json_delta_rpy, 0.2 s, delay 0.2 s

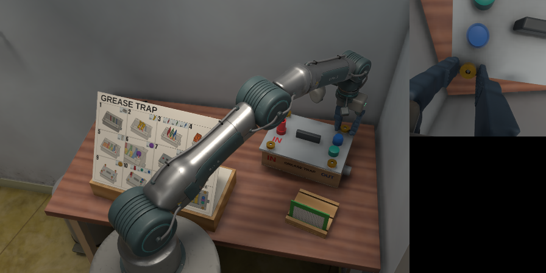R 374 -674 138, 0 0 -100, 71 70 0, 35. Base. Camera -573 -78 1197, 69 -10 -72, -20 -98 -6

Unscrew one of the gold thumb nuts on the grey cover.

{"arm": {"position": {"x": -0.2, "y": 0.4, "z": 0.8}, "rotation": {"roll": -0.3, "pitch": -0.1, "yaw": 1.5}, "grip": 0.26}}
